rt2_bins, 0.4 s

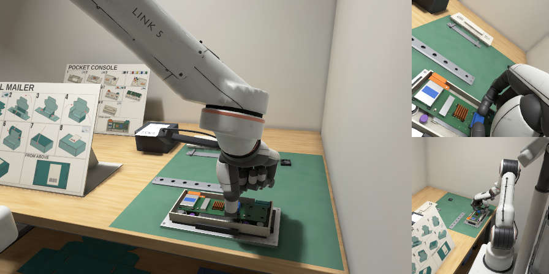R 338 -513 838, 3 2 -100, 99 -10 3, 6, tips 24 46 155, 26 83 157, 9 64 89, -14 60 79, -31 60 72. Base. Camera -175 -573 1199, 91 21 -36, 21 -98 -4

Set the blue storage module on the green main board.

0 128 128 125 128 128 128 255 128 128 128 128 128 128 128 128 128 128 128 128 128 128 128 128 128 128
